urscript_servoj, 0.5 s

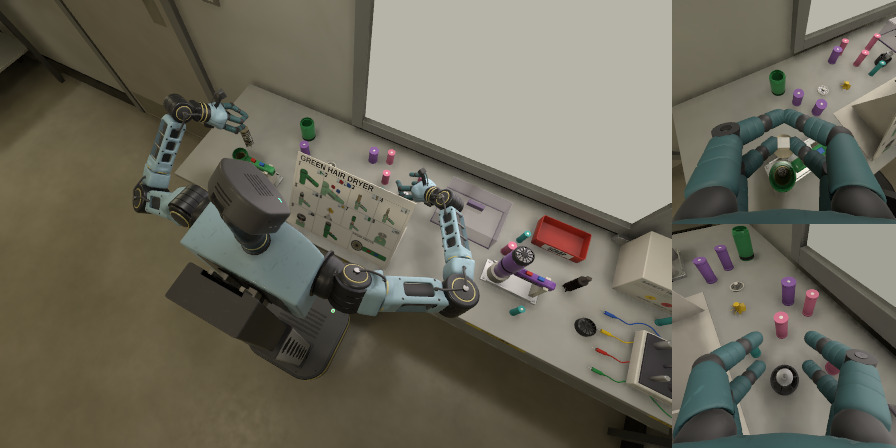R joints 57 66 -69 92 -61 41 -147, 561 -218 931, 40 69 -60, 86 -50 0, 42, tips 19 -29 131, 19 29 131, -19 29 131, -19 -29 131. L joints -12 54 42 125 -95 84 -105, 444 366 1078, 64 -37 -68, -51 -86 0, 0, tips 19 5 127, 19 -5 126, -19 -12 130, -19 11 130. Torso joints 699. Base. Camera -107 -314 1997, 35 21 -91, 47 -88 -2
servoj([0.9877, 1.1450, -1.2108, 1.6129, -1.0578, 0.7215, -2.5730]) # right
rq_move(159) # right
set_thumb([0.019, -0.029, 0.131]) # right
set_index([0.019, 0.029, 0.131]) # right
set_middle([-0.019, 0.029, 0.131]) # right
set_ring([-0.019, -0.029, 0.131]) # right
servoj([-0.2040, 0.9452, 0.7252, 2.1895, -1.6601, 1.4631, -1.8283]) # left
rq_move(255) # left
set_thumb([0.019, 0.005, 0.127]) # left
set_index([0.019, -0.005, 0.126]) # left
set_middle([-0.019, -0.012, 0.130]) # left
set_ring([-0.019, 0.011, 0.130]) # left
set_torso([0.699])
set_base([0.000, 0.000, 0.0000])

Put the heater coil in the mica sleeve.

servoj([0.9884, 1.1450, -1.2114, 1.6135, -1.0596, 0.7209, -2.5711]) # right
rq_move(158) # right
servoj([-0.2161, 0.9352, 0.7500, 2.1851, -1.6563, 1.4831, -1.8425]) # left
rq_move(230) # left
set_thumb([0.019, 0.013, 0.130]) # left
set_index([0.019, -0.014, 0.129]) # left
set_middle([-0.019, -0.010, 0.129]) # left
set_ring([-0.019, 0.010, 0.129]) # left
set_base([0.000, 0.000, -0.0003])
